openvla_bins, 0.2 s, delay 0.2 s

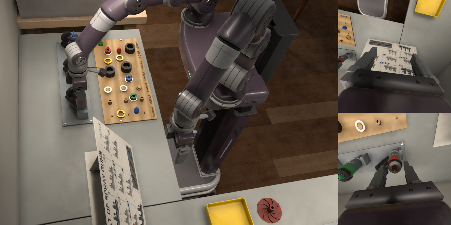R -351 -79 1402, -15 55 82, 23 83 -51, 49. L 21 102 1100, -15 55 82, 22 83 -52, 94. Base. Camera 1315, 15 -55 -82

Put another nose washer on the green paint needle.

137 109 111 128 128 128 133 128 128 128 128 128 128 255 128 128 128
